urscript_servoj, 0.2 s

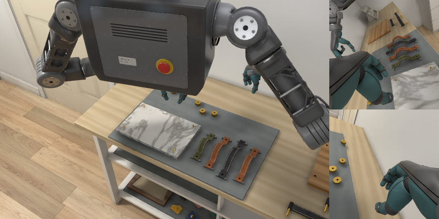R joints -29 43 -2 127 39 -52 -6, 357 -265 177, 0 0 -100, 86 51 0, 40, tips 15 19 124, 24 74 125, 6 75 125, -10 40 66. L joints -2 39 -53 132 38 -64 -30, 205 21 180, 1 0 -100, 0 100 0, 40, tips 15 -20 124, 24 -74 125, 6 -75 125, -10 -40 66. Torso joints 553. Base. Camera -771 -313 1094, 68 26 -69, 31 -95 -6
servoj([-0.5088, 0.7541, -0.0358, 2.2223, 0.6847, -0.9074, -0.1048]) # right
rq_move(148) # right
set_thumb([0.015, 0.019, 0.124]) # right
set_index([0.024, 0.074, 0.125]) # right
set_middle([0.006, 0.075, 0.125]) # right
set_ring([-0.010, 0.040, 0.066]) # right
servoj([-0.0361, 0.6852, -0.9289, 2.3045, 0.6585, -1.1159, -0.5219]) # left
rq_move(150) # left
set_thumb([0.015, -0.020, 0.124]) # left
set_index([0.024, -0.074, 0.125]) # left
set_middle([0.006, -0.075, 0.125]) # left
set_ring([-0.010, -0.040, 0.066]) # left
set_torso([0.553])
set_base([0.000, 0.000, 0.0000])

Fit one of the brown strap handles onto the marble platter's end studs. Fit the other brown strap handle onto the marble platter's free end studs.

servoj([-0.5125, 0.7547, -0.0345, 2.2239, 0.6830, -0.9081, -0.1042]) # right
set_index([0.023, 0.075, 0.125]) # right
set_ring([-0.010, 0.040, 0.067]) # right
servoj([-0.0384, 0.6852, -0.9301, 2.3054, 0.6567, -1.1143, -0.5211]) # left
set_base([0.009, 0.037, -0.0758])
